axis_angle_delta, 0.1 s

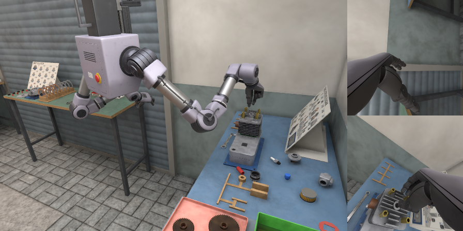R 556 -415 246, 0 0 -100, 98 21 0, 20, tips 15 29 125, 22 64 126, 5 64 125, -11 40 66, -27 37 60. L 345 282 110, 24 63 -74, -96 26 -9, 96, tips 15 12 123, 26 -105 124, 5 -106 125, -16 -106 122, -40 -102 103. Base. Camera -464 -997 707, 58 70 -42, 75 -66 -6

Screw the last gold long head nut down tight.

right position: -0.6 -1.3 0.4; rotation: 0.00 0.00 1.00 9.0; thumb: 0.0 0.0 0.0; index: 0.0 0.0 0.0; middle: 0.0 0.0 0.0; ring: 0.0 0.0 0.0; little: 0.0 0.0 0.0
left position: 0.0 0.0 0.0; rotation: 0.86 0.30 0.42 0.1
base: 0.0 0.0 0.0
